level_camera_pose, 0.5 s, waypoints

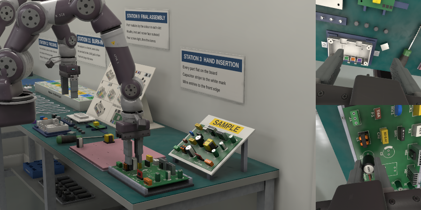R -81 496 1549, 0 100 0, 86 0 51, 24. L -373 401 2161, 0 100 0, 51 0 -86, 94. Base. Camera 555, 0 21 98, 100 1 0
R480624637500600500586500551024 L407600790500600500551500414094 B500500500

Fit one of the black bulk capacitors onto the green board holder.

R480626637500600500586500551018 L406600790
